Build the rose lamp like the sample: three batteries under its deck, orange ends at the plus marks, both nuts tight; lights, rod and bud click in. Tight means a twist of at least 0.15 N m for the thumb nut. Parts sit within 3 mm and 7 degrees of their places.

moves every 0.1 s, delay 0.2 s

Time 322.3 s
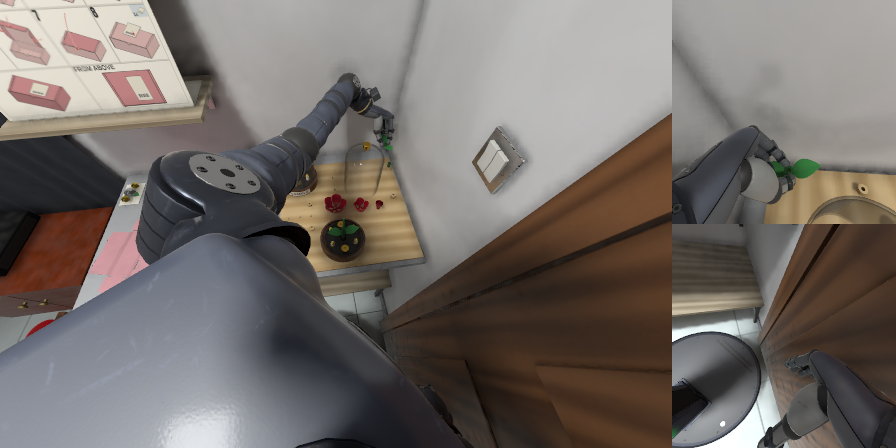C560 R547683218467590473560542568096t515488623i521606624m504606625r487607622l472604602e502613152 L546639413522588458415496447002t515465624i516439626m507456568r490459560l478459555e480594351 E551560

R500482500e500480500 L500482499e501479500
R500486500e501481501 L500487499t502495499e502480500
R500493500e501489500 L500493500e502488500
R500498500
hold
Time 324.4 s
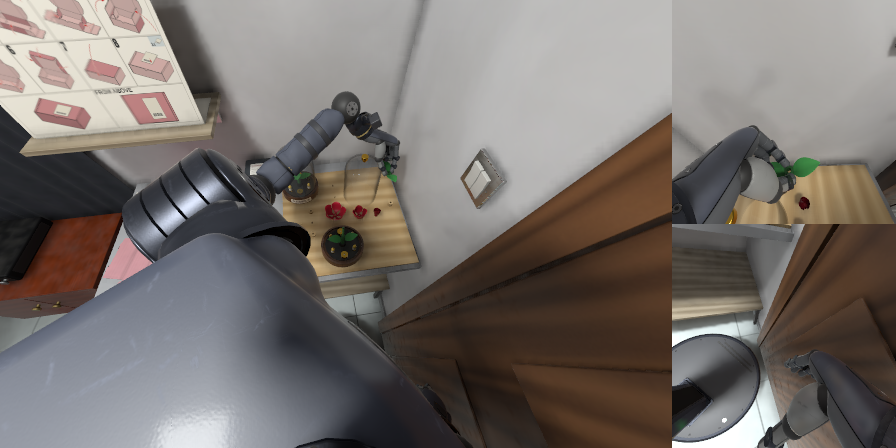C560 R547685218467590473560542568096t515488623i521606624m504606625r487607622l472604602e502612152 L540630367518589457411496455002t516464624i515439626m507456568r490459560l478459555e451612332 E551560

L464507455499504500500
L460509458499503499500e461500458
L458510462500503499500e463498454
L460511469500503500500
L466513477499503500500
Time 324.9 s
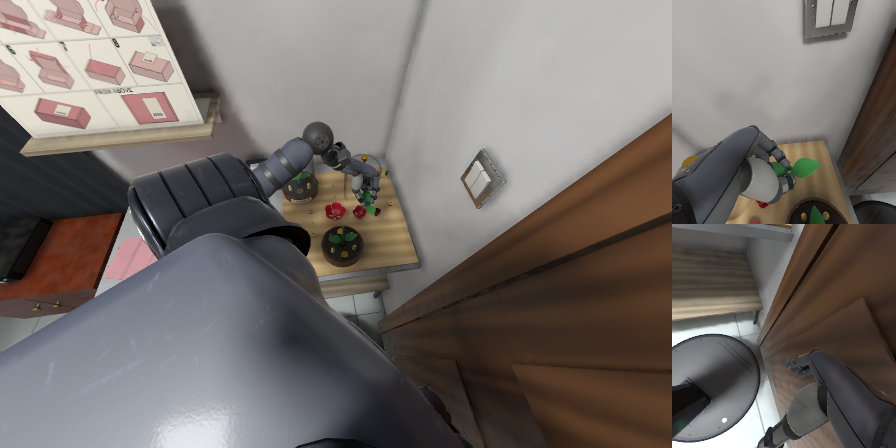C560 R547685218467590473560542568096t515488623i521606624m504606625r487607622l472604602e502612152 L522634342516588456408496460002t516465624i516440626m507456567r490459559l479459554e428614313 E551560

L478514487499502500500
L489514495t500495499i500505499
L496509499500501501500
Lm500500501l500500501
Lr500500501
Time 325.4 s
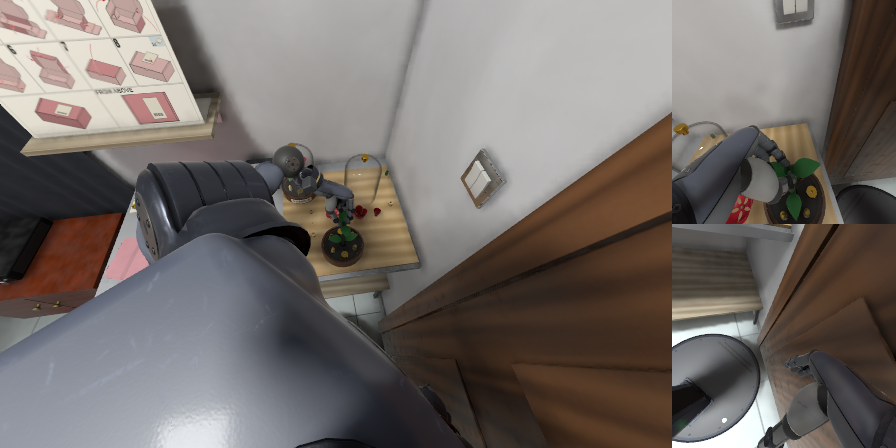C560 R547685218467590473560542568096t515488623i521606624m504606625r487607622l472604602e502612153 L507640331515588455407497463002t516465624i516439626m507456567r490459559l479459554e416612296 E551560

hold
hold
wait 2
L501501501500502500500
L502503501500503499500
L502504501500502499500
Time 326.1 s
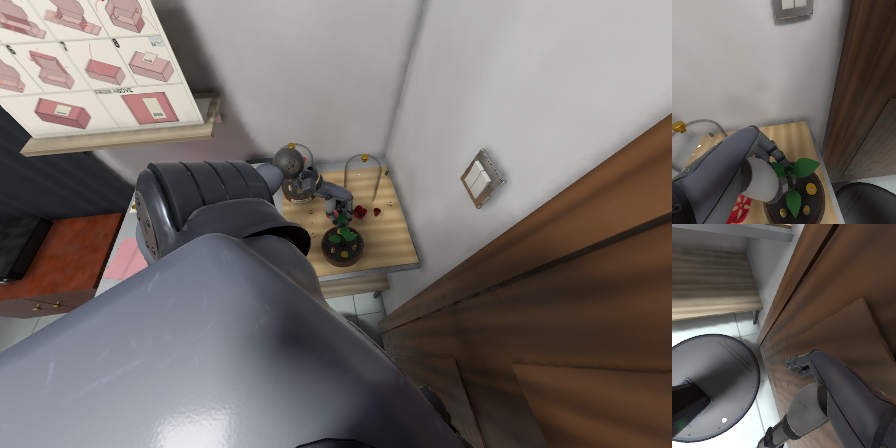C560 R547685218467590473560542568096t515488623i521606624m504606625r487607622l472604602e502612153 L506641331514588455407496464002t515465624i515439626m507456568r490459560l478459555e416612296 E551560

L500504500500501500500
L500504500
L500504500
L500503500
L500504500
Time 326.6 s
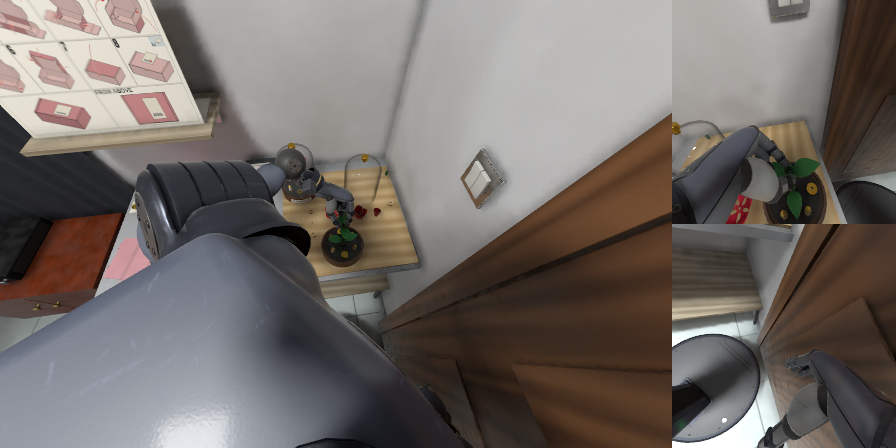C560 R547685218467590473560542568096t515488623i521606624m504606625r487607622l472604602e502612153 L507643331513588454406497467002t515465624i515439626m507456568r490459560l478459555e417612297 E551560

L500507499
L500511499
L500515500
L500519500
L500519500
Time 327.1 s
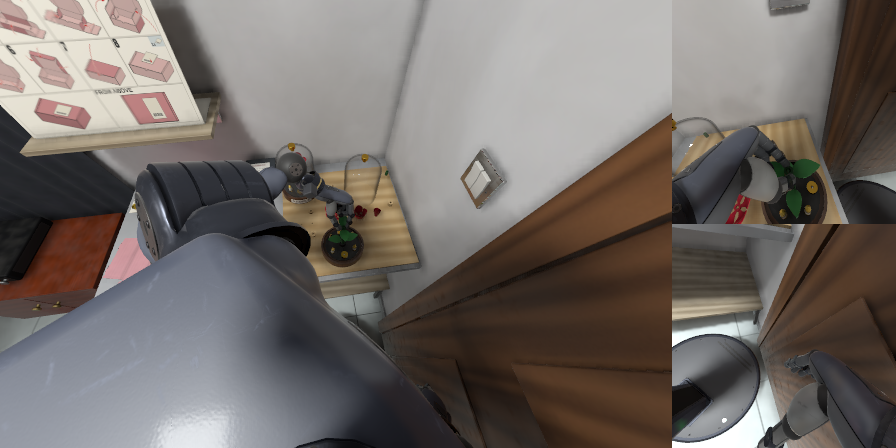C560 R547685218467590473560542568096t515488623i521606624m504606625r487607622l472604602e502612153 L507647331513588455406497467002t515465624i515439626m507456568r490459560l478459555e417613296 E551560

L500517500
L500513499
L500508500
L500504500
hold
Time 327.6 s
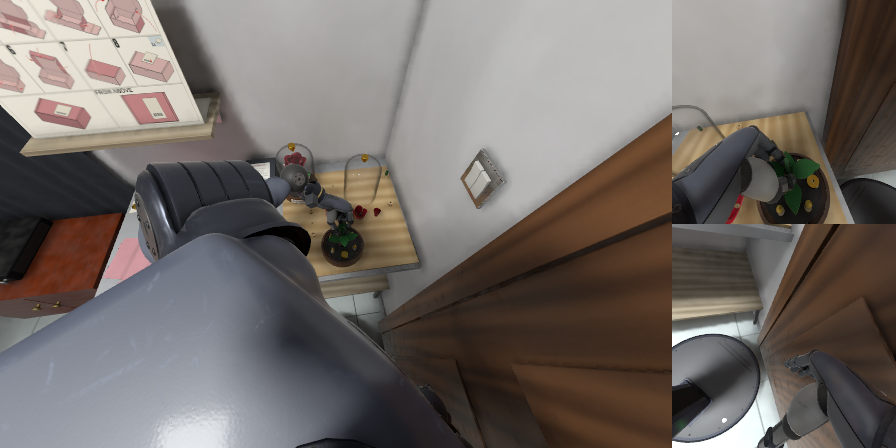C560 R547685218467590473560542568096t515488623i521606624m504606625r487607622l472604602e502612152 L507656331513588454406497467002t515465624i515439626m507456568r490459560l478459555e419614294 E551560

hold
Lt501496499i501504499
Lt500499500i500501500
Lt500501500i500499500
Lt500502500i500498500
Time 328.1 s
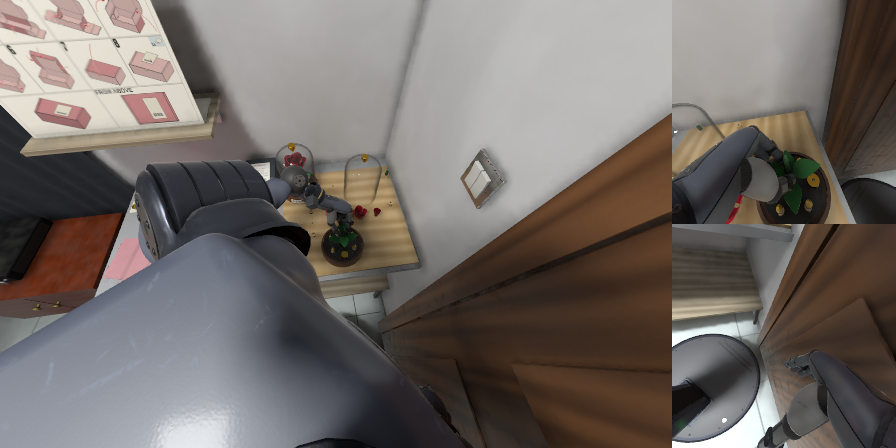C560 R547685218467590473560542568096t515488623i521606624m504606625r487607622l472604602e502612153 L507657331513588455406497467002t515465624i516439626m507456568r490459560l478459555e419614294 E551560

Lt500503500i499497500
Lt500504500i499496500
Lt500503500i499497500m500500501r500500501l500500501
Li500499500m500501503r500500502l500500502
Li500501500m500501504r500501503
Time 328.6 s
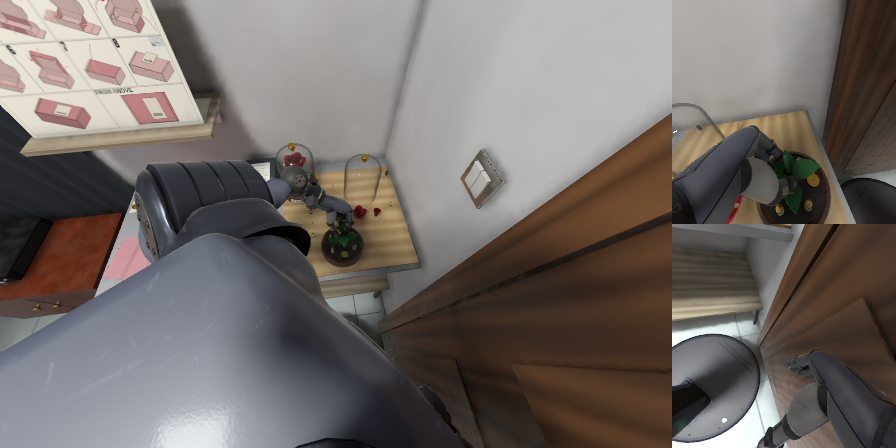C560 R547685218467590473560542568096t515488623i521606624m504606625r487607622l472604602e502612153 L507657331513588454406497467008t515469625i515436626m507456568r490459560l478459555e419614294 E551560

Li500502499r500501503l500500502
Lm499500502r500501503
Lm499500502l500500502
Lr500500502
Lm500499502
Ll501501501
L500499500
L500493500
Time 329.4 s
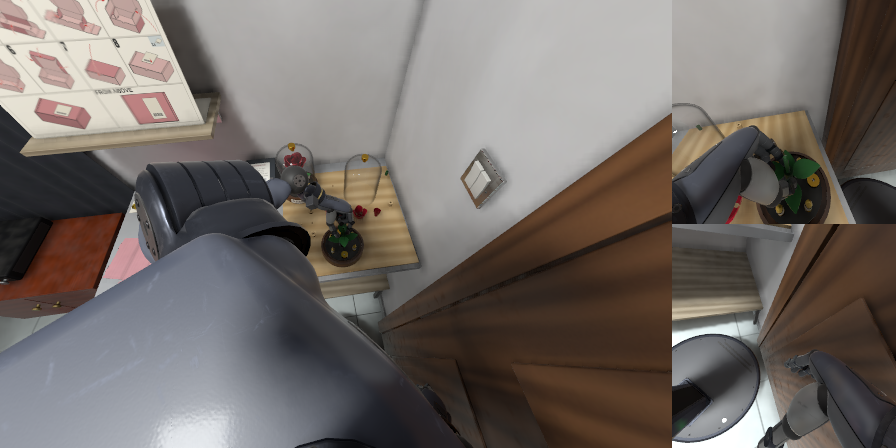C560 R547685218467590473560542568096t515488623i521606624m504606625r487607622l472604602e502612153 L507657331513588454406497467008t515470625i515437625m506457574r490460566l478460559e419614294 E551560

L500485500
L500475500e498497504
L500469500
L500473500
L500481499
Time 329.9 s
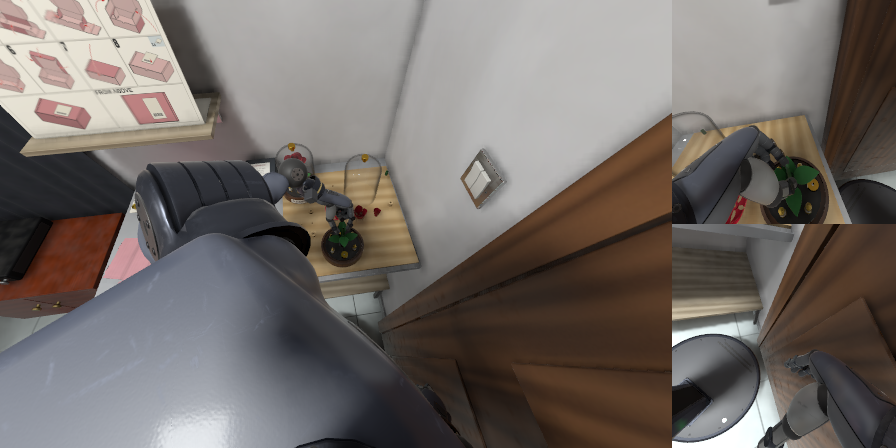C560 R547685218467590473560542568096t515488623i521606624m504606625r487607622l472604602e502612153 L507649331513588455406497467009t515470625i515437625m506456574r490460566l479460559e418614295 E551560

L500490500
hold
hold
hold
Lt500501500i500498501m500500501
Lt500510502i500487503m499499512
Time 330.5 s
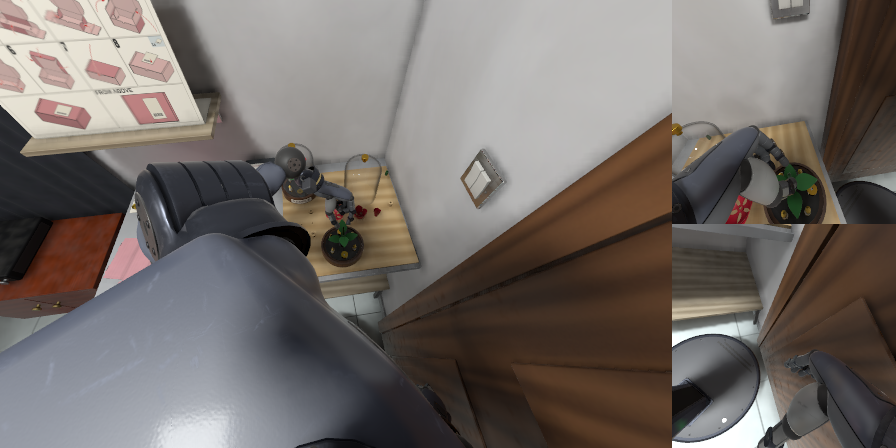C560 R547685218467590473560542568096t515488623i521606624m504606625r487607622l472604602e502612153 L507642331513588454406497467009t515470625i515437625m506456574r490460566l479460559e417612297 E551560

Lt500525502i503473502m498488532
Lt500536499i507468499m498459546
Lt500532496i507472496m500446538
Li506483496m502455519
Lm502472503
hold
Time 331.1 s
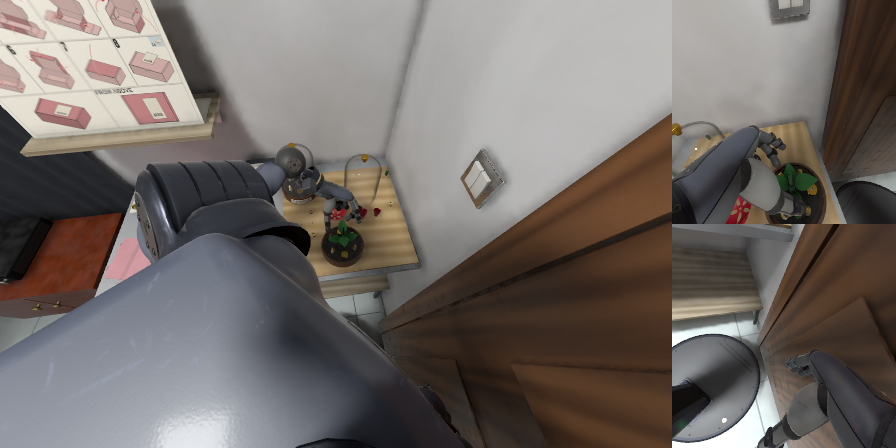C560 R547685218467590473560542568096t515488623i521606624m504606625r487607622l472604602e502612153 L507642331513588454406497467076t515503625i521403626m504422622r490460566l479460559e417612298 E551560

hold
hold
hold
L502494504502498501500t500486502i500513502m500507500
L504487510504496501500t500481502i500517502m500511500
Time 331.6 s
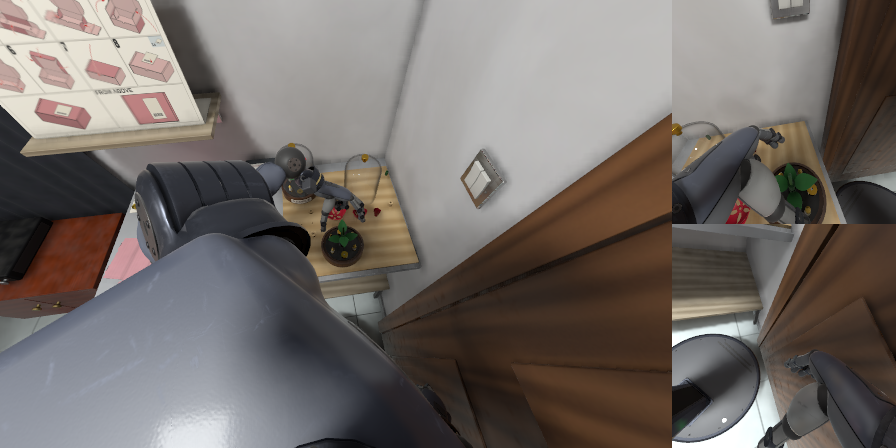C560 R547685218467590473560542568096t515488623i521606624m504606625r487607622l472604602e502612153 L507642331513588454406497467096t515512623i524395624m506394626r490460566l479460559e417612297 E551560

L508482521506493502500i500515501m500511500
L512480532508490503500t500488500i500511500m500511500
L515479543510487504500t500489500i500510500m500512500
L518479550511486505500t500488500i500511500m500512500
L520480553511485506500t500489500i500511500m500512500e524498540
